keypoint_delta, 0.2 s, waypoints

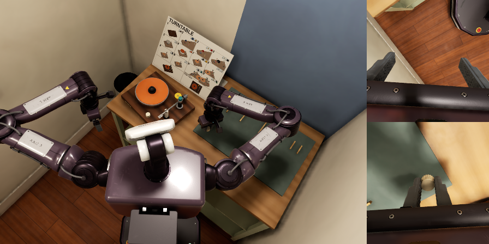R 196 1218 615, 0 100 0, -92 0 -40, 22. L -323 1105 595, 0 100 0, 32 0 -95, 110. Base. Camera 1293, 5 88 47, 100 -6 0

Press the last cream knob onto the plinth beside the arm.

R352479498491499495507499505 L500500500501500500501500500 B499501500
